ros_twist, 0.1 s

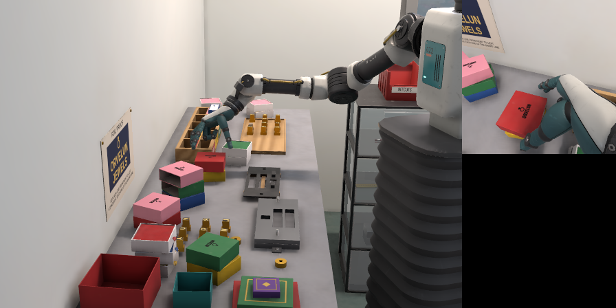R 520 -504 99, 19 56 -81, 95 -32 0, 96, tips 15 -12 123, 23 105 125, 6 106 125, -10 40 66, -21 39 59. Base. Camera 952 1314 738, -25 -91 -34, -96 26 0

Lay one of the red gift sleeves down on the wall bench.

twist: {linear: {x: 0.007, y: 0.000, z: -0.083}, angular: {x: 0.00, y: 0.00, z: 0.00}}
gripper: {position: 0.096}
thumb: {thumb_x: 0.000, thumb_y: 0.000, thumb_z: 0.000}
index: {index_x: 0.000, index_y: 0.000, index_z: 0.000}
middle: {middle_x: 0.000, middle_y: 0.000, middle_z: 0.000}
ring: {ring_x: 0.000, ring_y: 0.000, ring_z: 0.000}
little: {little_x: 0.000, little_y: 0.000, little_z: 0.000}
cmd_vel: {linear: {x: 0.000, y: 0.000}, angular: {z: 0.00}}
